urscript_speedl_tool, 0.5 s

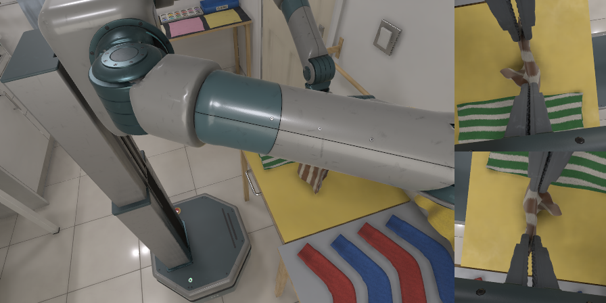R 260 684 497, -5 99 16, 96 0 29, 7. L 233 684 588, 5 99 -16, -96 0 -29, 2. Base. Camera 1641, -7 77 63, 100 9 0

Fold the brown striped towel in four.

speedl(in_tool([-0.008, -0.071, 0.051, -0.13, 0.01, -0.02]), a=5) # right
rq_move(240) # right
speedl(in_tool([-0.008, 0.071, 0.052, 0.13, 0.00, 0.01]), a=5) # left
rq_move(253) # left
set_base([0.000, 0.000, 0.000])
